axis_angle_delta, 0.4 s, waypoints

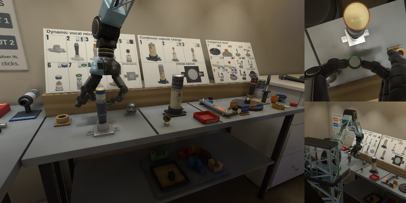R 760 135 85, -17 13 -98, 62 78 0, 31, tips 0 -30 158, 30 97 176, 0 25 160, -30 103 174. Camera 208 376 293, 71 -62 -33, -65 -76 3

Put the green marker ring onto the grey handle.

position: -3.0 2.1 8.4; rotation: 0.01 0.04 -1.00 10.0; gripper: 1.7; thumb: 0.0 0.5 -0.2; index: 0.0 -0.1 0.0; middle: 0.0 -0.8 -0.3; ring: 0.0 0.5 -0.4
